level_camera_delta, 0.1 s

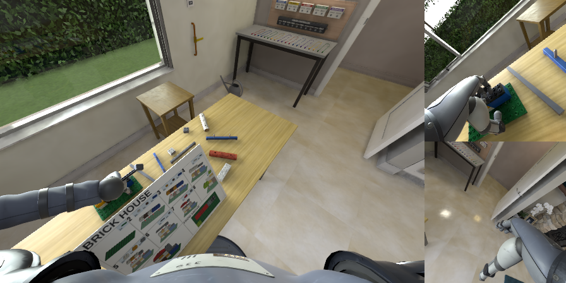R 698 210 351, 0 100 0, 72 0 69, 96, tips 15 -12 123, 21 106 124, 4 106 125, -13 107 122, -28 104 102. L -391 649 261, -2 100 2, 75 3 -66, 27, tips 16 -18 106, 16 -76 105, 6 -44 74, -10 -40 66, -22 -39 59. Base. Head 0 52. Camera 696, 0 78 62, 100 0 0

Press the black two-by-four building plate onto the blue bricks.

R498499502500500500500 L502516496498500498499t500500500i500501503m500500500r500500499l500500500 B500500500
